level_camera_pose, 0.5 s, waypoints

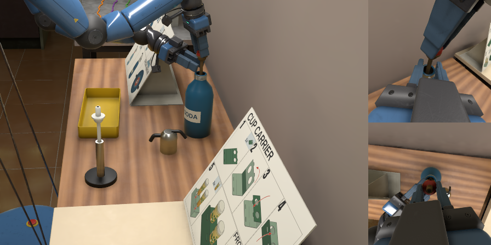R 79 593 1552, 23 97 11, 42 0 -91, 32. L 70 647 1562, 83 26 -50, -52 0 -86, 30. Base. Camera 894, 2 48 88, 100 -4 0
R520648638523597511542500409032 L517662640583526450448500414030 B500500500

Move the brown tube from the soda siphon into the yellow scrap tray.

R520648638523597511542500409027 L520662639583526450448500414030
